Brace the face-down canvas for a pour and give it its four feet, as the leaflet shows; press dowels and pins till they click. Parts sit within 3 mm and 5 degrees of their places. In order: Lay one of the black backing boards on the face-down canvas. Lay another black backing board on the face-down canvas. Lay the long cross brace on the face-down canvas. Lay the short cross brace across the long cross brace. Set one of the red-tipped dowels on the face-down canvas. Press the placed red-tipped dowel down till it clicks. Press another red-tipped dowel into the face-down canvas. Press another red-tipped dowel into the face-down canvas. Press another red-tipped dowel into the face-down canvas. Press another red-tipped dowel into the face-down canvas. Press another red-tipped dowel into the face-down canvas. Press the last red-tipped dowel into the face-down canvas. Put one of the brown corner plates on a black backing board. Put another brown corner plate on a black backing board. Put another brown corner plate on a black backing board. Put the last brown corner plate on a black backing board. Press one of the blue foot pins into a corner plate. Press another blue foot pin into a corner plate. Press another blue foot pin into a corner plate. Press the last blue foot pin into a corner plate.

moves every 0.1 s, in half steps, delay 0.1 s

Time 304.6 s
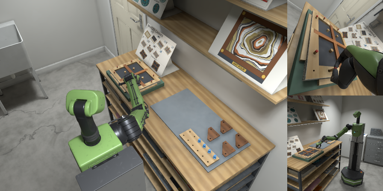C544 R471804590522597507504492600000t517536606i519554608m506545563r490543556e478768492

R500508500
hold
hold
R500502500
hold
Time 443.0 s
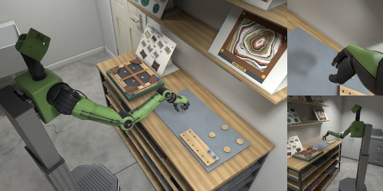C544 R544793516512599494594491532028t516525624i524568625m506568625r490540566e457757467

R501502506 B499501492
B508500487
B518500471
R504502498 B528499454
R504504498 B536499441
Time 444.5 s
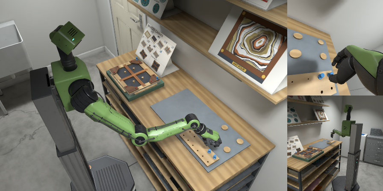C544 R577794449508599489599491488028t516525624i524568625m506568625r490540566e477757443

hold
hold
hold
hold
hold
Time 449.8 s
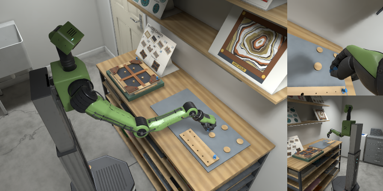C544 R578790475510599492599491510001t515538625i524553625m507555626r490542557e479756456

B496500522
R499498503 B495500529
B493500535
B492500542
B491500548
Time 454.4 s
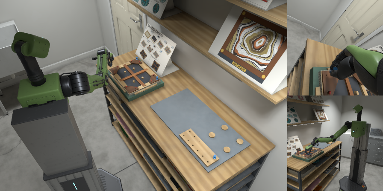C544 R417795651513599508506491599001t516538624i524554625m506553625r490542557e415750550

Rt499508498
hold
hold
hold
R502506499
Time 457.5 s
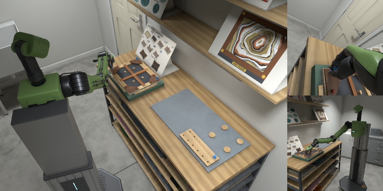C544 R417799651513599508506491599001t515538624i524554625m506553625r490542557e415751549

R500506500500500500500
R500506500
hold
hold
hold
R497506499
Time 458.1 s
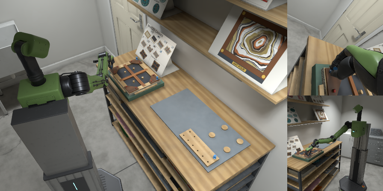C544 R417800651513599508506491599001t515538624i524554626m506554625r490542557e415751549

R497508499500498500500
hold
hold
R500498500
R500490500
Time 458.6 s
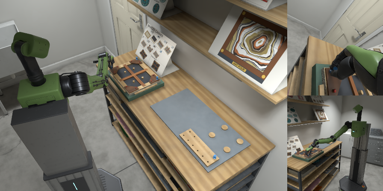C544 R417800651513599509505491599001t515538624i524554626m506553625r490542557e415751549

R498486501500500500500
R497486499
hold
hold
hold
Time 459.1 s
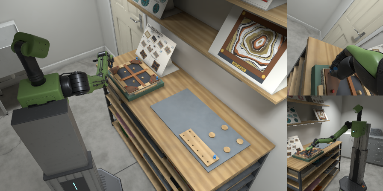C544 R417798651513599508505491599001t515538624i524554626m506554625r490542557e415751549

R501502502
R501504502
R500506500
R500506500
R500506500
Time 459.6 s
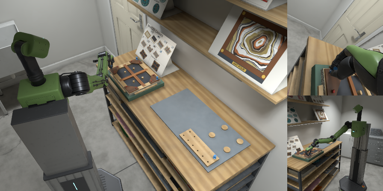C544 R417799651513599508505491599001t515538624i524554626m506554625r490542557e415751549

R500506500
hold
hold
hold
R498506501
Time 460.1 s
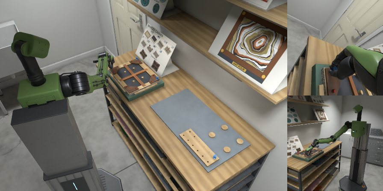C544 R417800651513599508505491599001t515538624i524554626m506554625r490542557e415751549

R498508501
hold
hold
R500498500
R499490498
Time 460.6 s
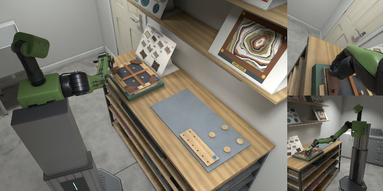C544 R417800651513599509505491599001t515538624i524554626m506553625r490542557e415751550

R498486501t500507498m500497499
R498488501
R499492498r500500501
Rm500497498
hold
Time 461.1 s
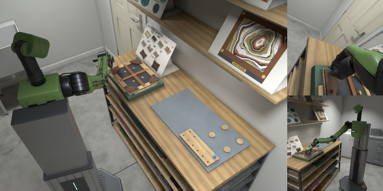C544 R417798651513599508505491599001t515538625i524554626m506554625r490542558e415751549

hold
R500504500
R498506501
R498506501
R498506501t500508498i499496499
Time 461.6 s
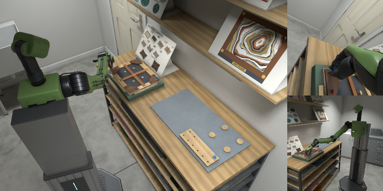C544 R417799651513599508505491599001t515538625i524554626m506554625r490542558e415751549

R500506500
R500506500r500500499
Rt501508497i499495498m500496498
hold
hold
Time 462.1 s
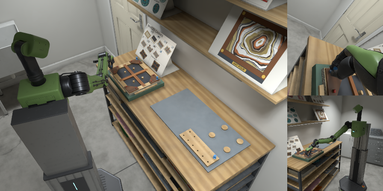C544 R417800651513599508505491599001t515538625i524553626m507554625r490542557e415751550

hold
R498508501
R497514499
R499518498
R499524498
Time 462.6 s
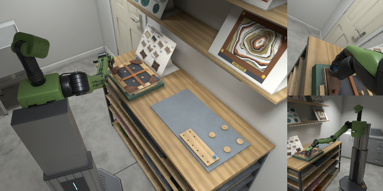C544 R417801651513599509505490599001t515538624i524553625m507554624r490542557e415751550

R499524498
R498528496497498499500
R501532497
R501536497
R501534497t502509497i499497499m499498500
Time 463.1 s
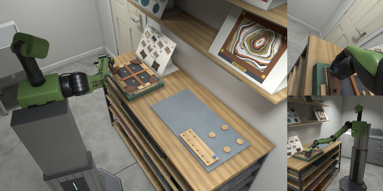C544 R417803651514599510504490599001t515537624i524553625m507553624r490542557e414750550

R500528496t501509498m499497500
R499520498
R499512498
R499508498
R499504498
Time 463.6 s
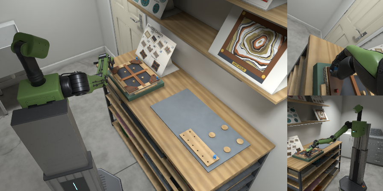C544 R417803651514599509504490599000t514538625i524553625m506553625r490542557e414750550

hold
R498504501
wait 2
Rt501504499i499498499m500498499
Rt500501500i500501500m500499500
Rt500499500i500502500m500502500
Rt500497500i500503500m500503500
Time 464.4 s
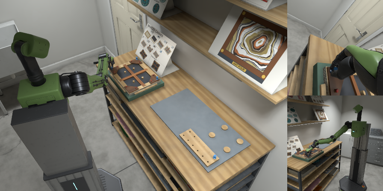C544 R417803651514599508504491600001t514537625i524554625m506553625r490542557e414750550

Rt500496500i500504500m500505500
Rt500492500i500509500m500509501r500499502
Rt501486499i500512500m500513500r500499505
Rt501485499m500510500r500499505
Rt502486499r500499505
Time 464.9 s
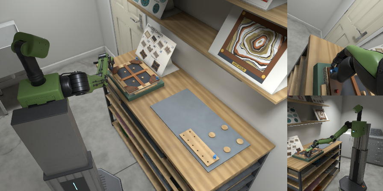C544 R417803651513599508504491600021t514529624i524565625m506565625r490541561e414750550

Rt501490500r500499504
R500496500
R500486500t500498501m501500500r500500502
R503474496500502500500t500504501
R506464493500504500500t500507501
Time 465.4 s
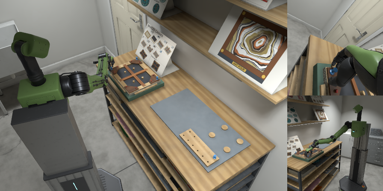C544 R417800651514599508505491600035t515518624i524568625m506569625r490540566e415751549

R511466477501508502500t500507500
R520478453501514502500
R526486433500518504500
R523486423500518504500
R515490438500514504500
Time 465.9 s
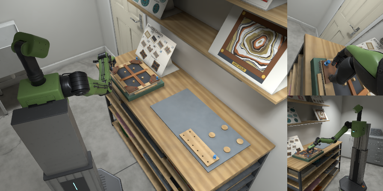C544 R421794639512599507516491598028t515525624i524568625m507569625r490540566e421759541

R505496469
hold
hold
hold
R500500500500500500500 B498500497
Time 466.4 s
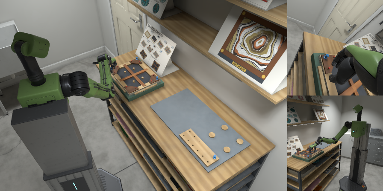C544 R422794633511599507520491597028t515525624i524568625m507569625r490540566e425763535

B493500489
B486500476
R503496496 B479501464
R504496494 B473501452
R503496494 B467502444
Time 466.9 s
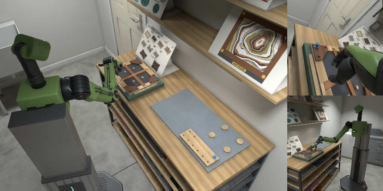C544 R439794621512599506529491595028t515525624i524568625m507569625r490540566e431763526

B462502436
R501498497 B458503431
B456503426
B455503425
B455503426
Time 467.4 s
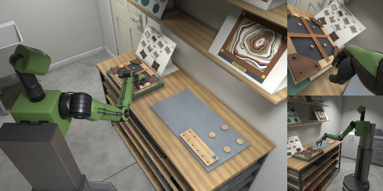C544 R482793575513599503552491585028t515525624i524568625m507569625r490540566e449763487

R499500499500500500500 B457503427
B459503431
R499500502 B463503438
B467502446
B473502457
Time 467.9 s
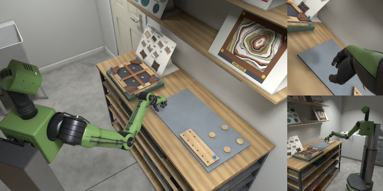C544 R514793514513599499574491567028t515525624i524568625m507569625r490540566e457763434

B480501467
R500500504 B487501479
B494501490
R500502504 B502501492
B512500483
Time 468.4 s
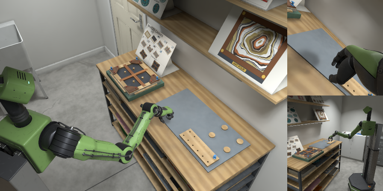C544 R518793498513599498579491561028t515525624i524568625m507569625r490540566e456763422

B521500467
B530499452
R504504500 B537498440
B542498432
B545497428
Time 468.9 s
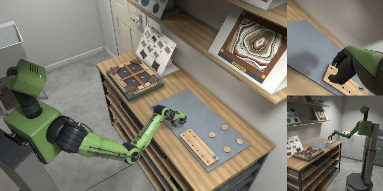C544 R543793484513599496588491546028t515525624i524568625m507569625r490540566e468763420

R500500500 B548497424
B548497425
B546497428
B542497433
B537497442
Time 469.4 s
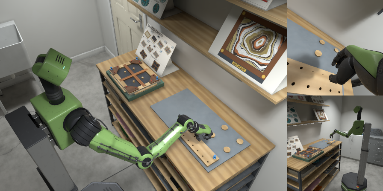C544 R571794457511599493597491523028t515525624i524568625m507569625r490540566e481763414

B530498455
B521499469
R498498502 B511499483
hold
R496496501
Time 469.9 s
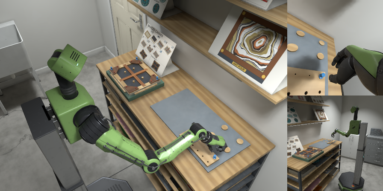C544 R583794440510599492599491510028t515525624i524568625m507569625r490540566e489763408

hold
hold
hold
R500500500
hold
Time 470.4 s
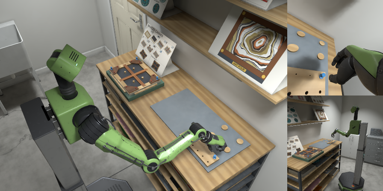C544 R582794441510599492599491511028t515525624i524568625m507569625r490540566e489763408

hold
hold
hold
R504522503500498500500 B500500500
R509546507500496500500
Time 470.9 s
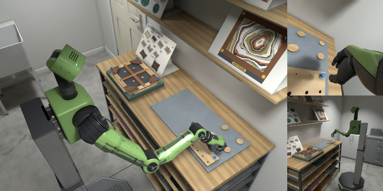C544 R582794441510599492599491511028t515525624i524568625m507569625r490540566e489763408

R507556505500494500500
R502554502500494500500
R500546500
R498536500500498500500
R498526500
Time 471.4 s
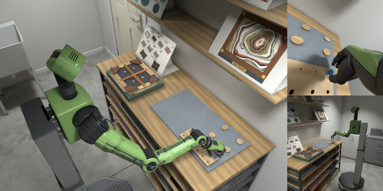C544 R584809442510599492598491515028t515525624i524568625m507569625r490540566e488764410

R498520500500498500500
R500512500
R498510500
hold
hold
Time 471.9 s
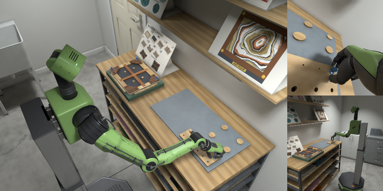C544 R583812442510599492598492516028t515525624i524568625m507569625r490540566e487765410

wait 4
R500498500
hold
hold
hold
R502500500
hold
R502500500
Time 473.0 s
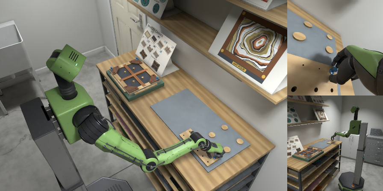C544 R583812442510599492598491516028t515525624i524568625m507569625r490540566e488764410

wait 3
Rt500503500i500495500m500496500
hold
Rt500503500i500495500m500496500
Rt500503500i499495500m500496500
Rt499503500i500495500m500496500
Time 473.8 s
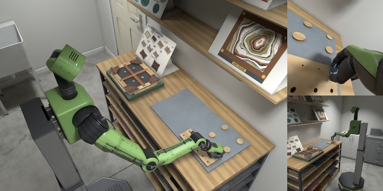C544 R584812442510599492598491516021t516528624i524563625m507565625r490540566e488764410

Rt499503500i500495500m500495500
Rt500503500i500495500m500495500
Rt500504500i500495500m500495500
Ri500495500m500495500
Rt500504500i500494500m500495500
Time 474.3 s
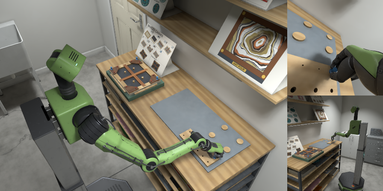C544 R584812442510599492598491516008t515533624i524555626m507557625r490540566e488764410

Rt500504500m500495500
Rt500504500m500495500
Rt500503499i499497499m499499499
Rt501507498i498496498m499498498r500500497
R500494500
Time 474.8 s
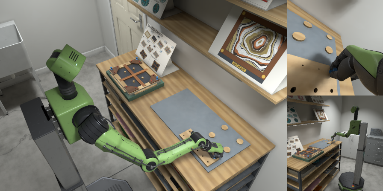C544 R584812442510599492598491516003t515534625i524552626m507553626r490540566e488764410

R500486500500500498500t501509497i499495498m500496498r500500497
R500476500t501508498r500500497
R498468500498500500500r500500497
R500454502498500500500r500500497
R501442506
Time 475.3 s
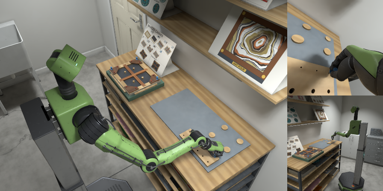C544 R584806442511599491598491516001t515536624i524551625m506553625r490540561e488764410

R500432512500502500500r500501498
R497428521502502502500
R497442521
R498472512r500501499
hold
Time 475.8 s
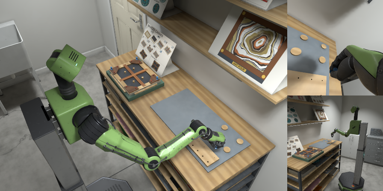C544 R583790445510599492598491515001t515536624i524551625m506553625r490541558e491762412

hold
hold
hold
R500500502
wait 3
B500500502
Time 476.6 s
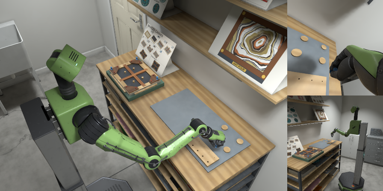C544 R583790446510599492598491515001t515536624i524551625m506553625r490542558e491762412

B499500509
B498500520
R498500502 B498500530
R498500504 B498500540
R500500504500500500500 B497500548
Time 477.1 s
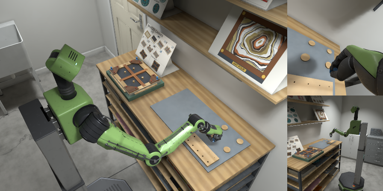C544 R581790461511599493597491524001t515536624i524551625m506553625r490542558e492762420

B496500556
B495500563
R498500500 B494500569
R498500502 B494500573
B495500576
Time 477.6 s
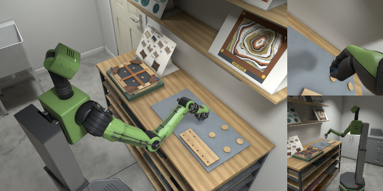C544 R569790499512599496589491544001t515536624i524551625m507553625r490542558e492762437

B495500579
B494500580
B494500579
B494500576
B495500573
